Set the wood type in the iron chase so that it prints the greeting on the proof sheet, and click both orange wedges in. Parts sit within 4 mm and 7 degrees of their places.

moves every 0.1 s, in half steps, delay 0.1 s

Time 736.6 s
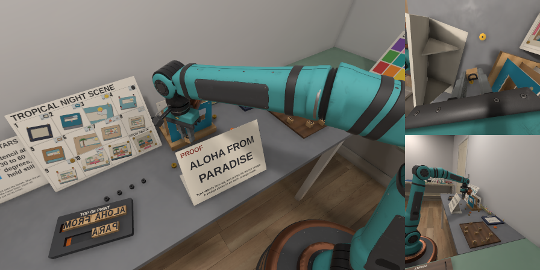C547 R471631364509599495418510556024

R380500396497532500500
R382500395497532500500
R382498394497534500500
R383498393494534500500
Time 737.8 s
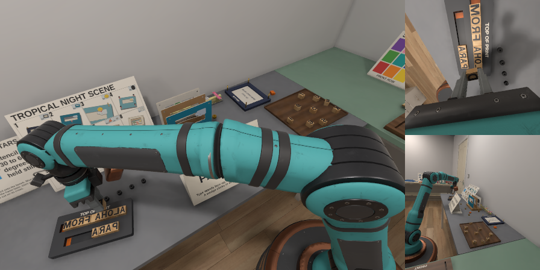C547 R409636307506599486465516592024

R429578432497520501500
R458564461497512501500
R481546480
R497522495
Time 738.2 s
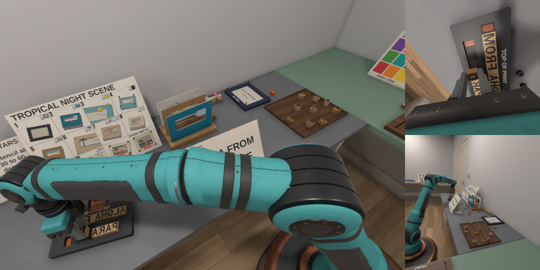C547 R397649296505598483475517595024

hold
hold
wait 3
R504496501
hold
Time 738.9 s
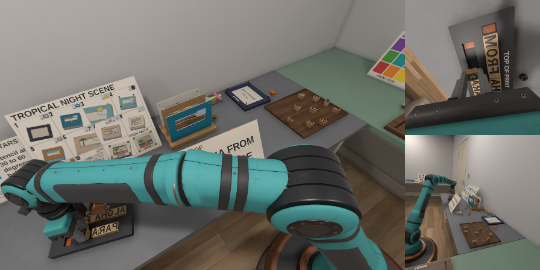C547 R397652296504598483475518595024

R506496502
hold
hold
hold
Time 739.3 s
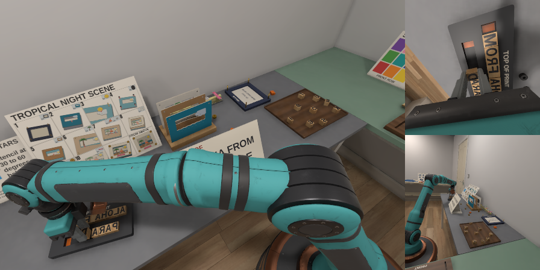C547 R397651296504598483475518595024

R502502500
R504506501
R503506505
R504504507502500501500
R505502505510500502500
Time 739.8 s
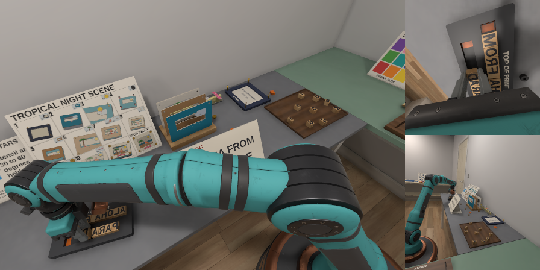C547 R397653296504598483475518595024

R508506500517500504500
R511510499525500506500
R509512496525500507500
R507506498519500507500
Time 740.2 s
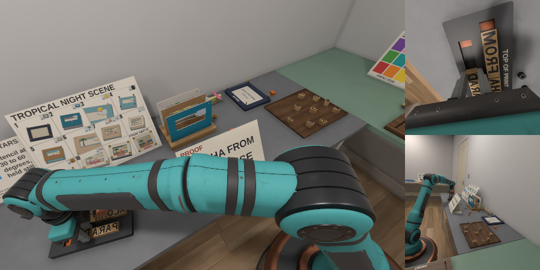C547 R398654296502600494475507597024

hold
R504496499
hold
hold
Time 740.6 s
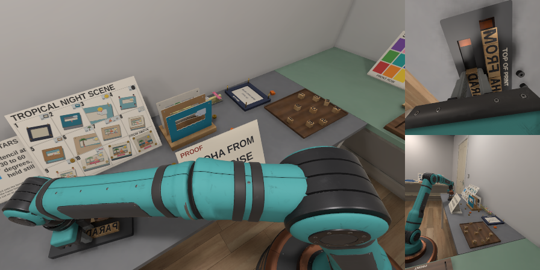C547 R399655296500600500475500597024

R502496499500500500510
R502496499500500500509
hold
hold
R510488501
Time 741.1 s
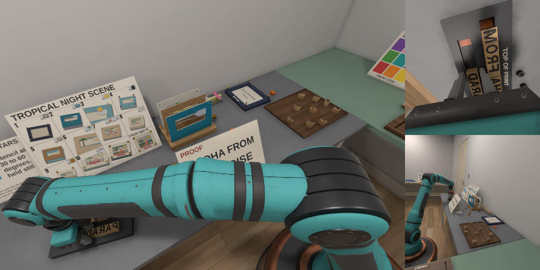C547 R399655296500600500475500597033

R524474502500498498500
R541460510500496498500
R551450526499494498500
R558448545499492498500
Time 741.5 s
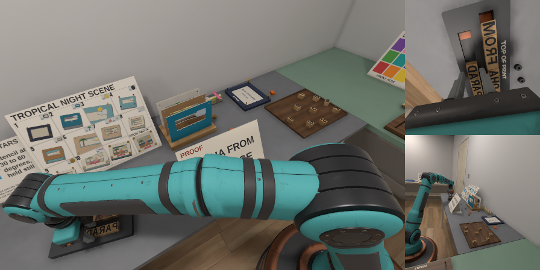C547 R403651297501600500474500596033

R564444562499490496500
R572446573499490496500
R577446583499490496500
R585446592499492496500
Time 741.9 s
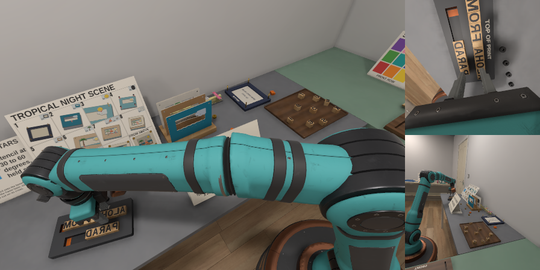C547 R414642308503600499468502595033

R593444597499492496500
R600446599500494496500
R605444601
R610446602
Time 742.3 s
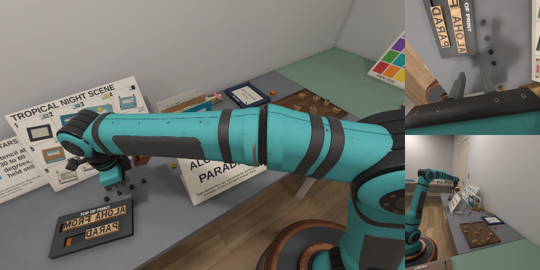C547 R430633325505600498464503593033

R614448601499502497500
R618448596498506499500
R622452593497508501500
R626454589499512504500
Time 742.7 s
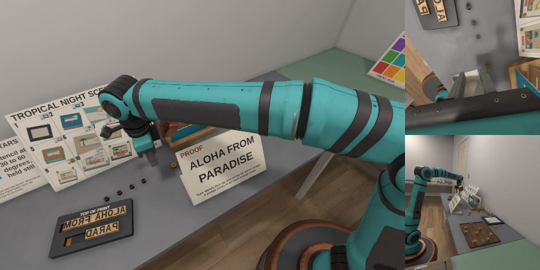C547 R450624343506600497465505594033

R631460584499514504500
R633464579498516506500
R635470575500514506500
R637476574500514508500
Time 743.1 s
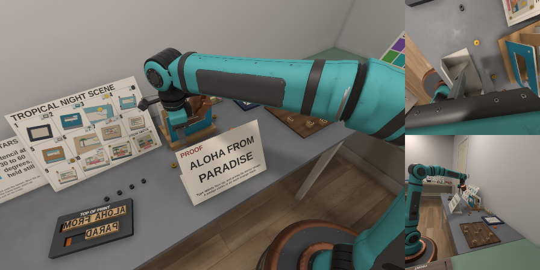C547 R473618358502600495473506596033

R637482570500514508500
R638490568501512506500
R637496568501510506500
R636506566501506504500
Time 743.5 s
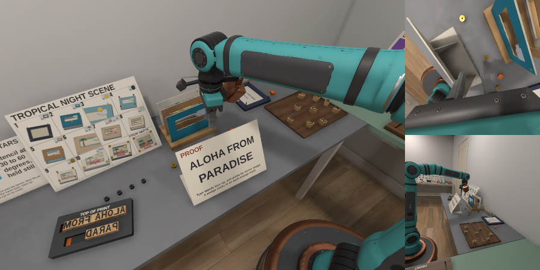C547 R497615371496600494480505598033

R637516564501504504500
R636526564502500502500
R634534561502496500500
R633542560504492499500
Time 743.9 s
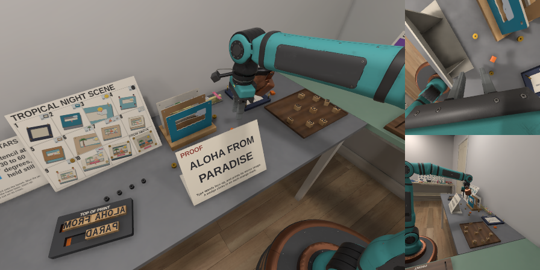C547 R521618382493600494482504598033

R633550559504490499500
R630558559505488497500
R628562556503486496500
R623564556505484495500
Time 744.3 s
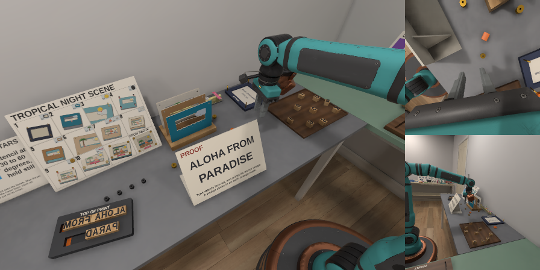C547 R544627393493600496476503597033

R621566553505482495500
R615566550506482493500
R607562548504482493500
R598560542504484493500
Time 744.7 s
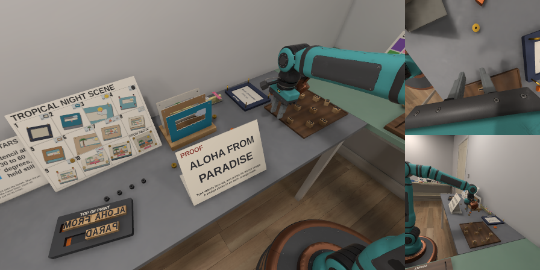C547 R565639402496600497466501594033

R589554541504486495500
R577546533504488495500
R564538529504490495500
R544526519503492497500
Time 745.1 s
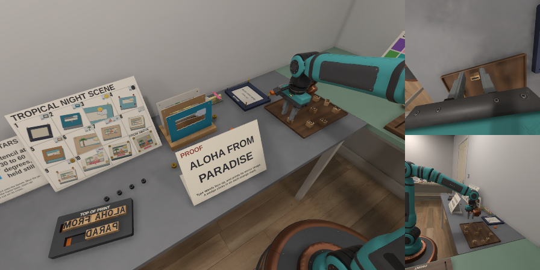C547 R581648409499600499458501591033

hold
hold
R501498498501500498500
hold
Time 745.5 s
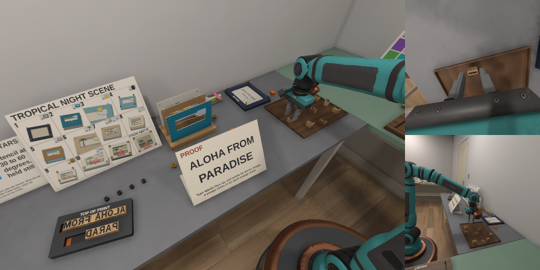C547 R585651411499600500455500590033

hold
R499512497500502500500
R499524497
R499530497500502500500
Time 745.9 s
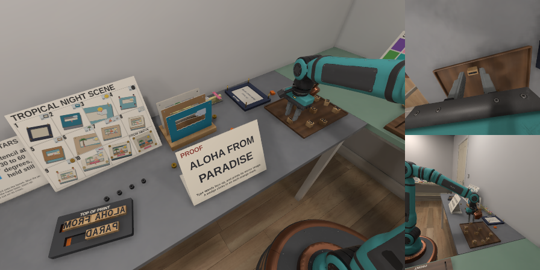C547 R585652411500600500456500590033

R499522497
R499512497
hold
hold
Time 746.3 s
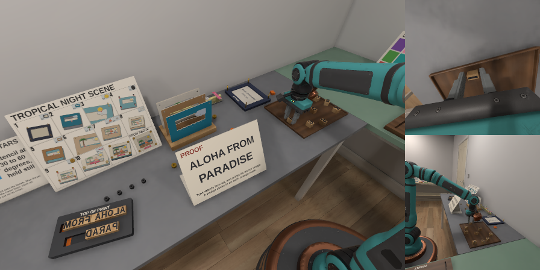C547 R585657411500600500456500590033

R501498498500500500467
hold
hold
hold
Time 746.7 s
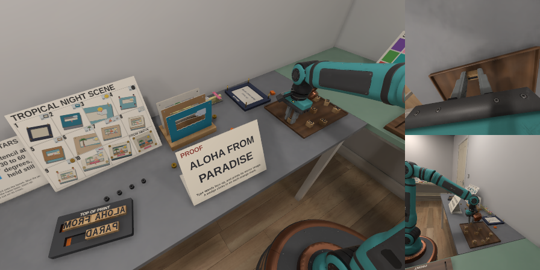C547 R585657411500600500456500590024

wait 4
R497498496
hold
hold
hold
R492462494
R478428490500502500500
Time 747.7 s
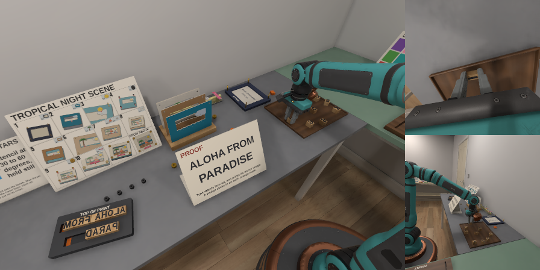C547 R585657411500600500456500590024

R447402481
R415404470498502499500
R382416460498502499500
R362428450496504498500
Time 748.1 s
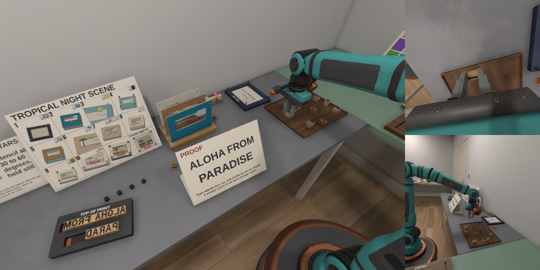C547 R577643408500600500457501590024

R353444446496504500500
R352458445496504500500
R352476444496504500500
R352488443
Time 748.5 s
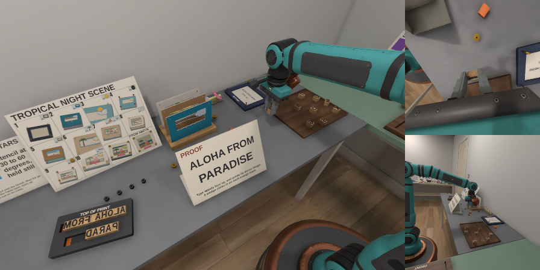C547 R552632400502600498459503591024

R354498440496504500500
R354500439
R356500436496504500500
R358498436496504500500
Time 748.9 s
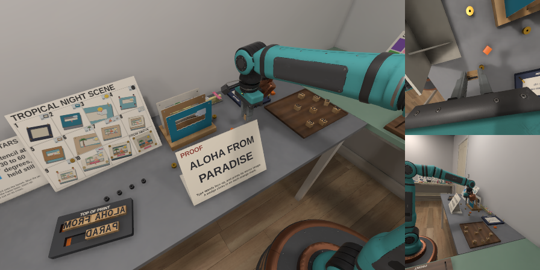C547 R527631390503600496462505592024

R359500433496504500500
R362500431496504500500
R364500426496504500500
R364500425496504500500
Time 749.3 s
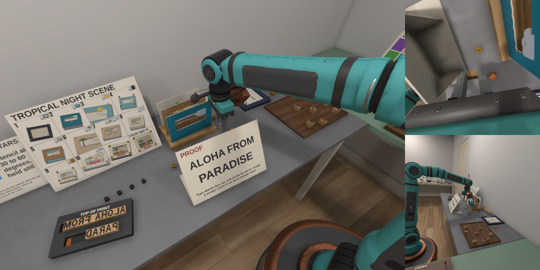C547 R501631378504600494464507593024

R365498422496504500500
R368500420496504500500
R370500415496504500500
R372500413496504501500
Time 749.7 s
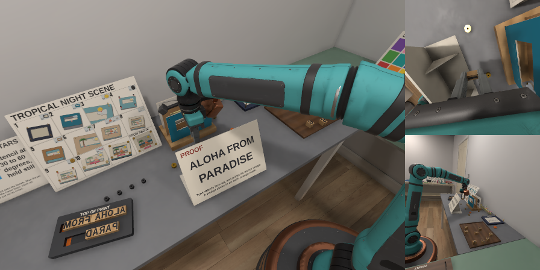C547 R477631365504600492466509594024

R375500410496504501500
R377498410496504501500
R378498407495504502500
R378500404496504501500
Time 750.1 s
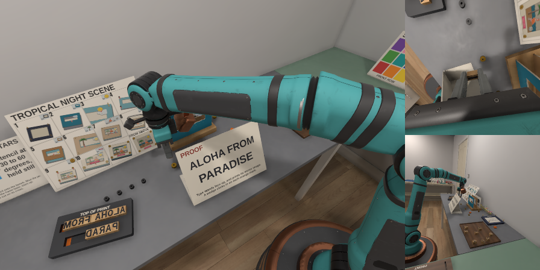C547 R455631349505599490469511594024

R381500402496504501500
R381500399496504501500
R382498397496504501500
R384500395496504501500
